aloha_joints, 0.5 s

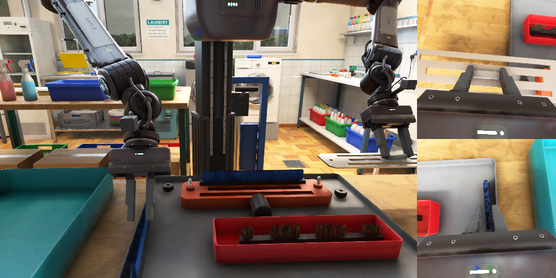R joints 53 70 -99 96 -11 -34 -69, 504 -399 86, 57 -17 -81, -28 -96 0, 21. L joints 77 59 -122 102 -10 -24 -83, 532 229 128, 58 -20 -79, -33 -94 0, 49. Torso joints 885. Base. Camera 945 -440 366, -88 35 -31, 37 93 0
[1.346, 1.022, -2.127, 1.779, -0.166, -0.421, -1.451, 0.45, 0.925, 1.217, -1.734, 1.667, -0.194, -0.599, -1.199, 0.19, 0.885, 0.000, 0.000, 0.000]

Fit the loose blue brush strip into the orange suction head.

[1.346, 1.023, -2.127, 1.780, -0.166, -0.422, -1.452, 0.36, 0.868, 1.132, -1.758, 1.546, -0.108, -0.566, -1.217, 0.19, 0.885, 0.000, 0.000, 0.000]
